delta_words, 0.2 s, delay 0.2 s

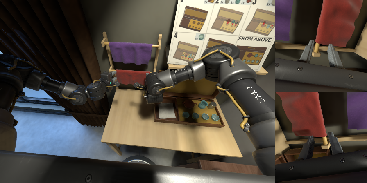R 64 470 490, -8 31 95, 3 -95 31, 36. L -154 471 511, 27 32 91, -3 95 -32, 36. Base. Head 5 52. Camera 758, 0 78 62, 100 0 0

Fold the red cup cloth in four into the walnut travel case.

R left 3 up 5 away 4 tipaway 2 L left 6 up 5 away 6 tipaway 2 B500500500 E500500
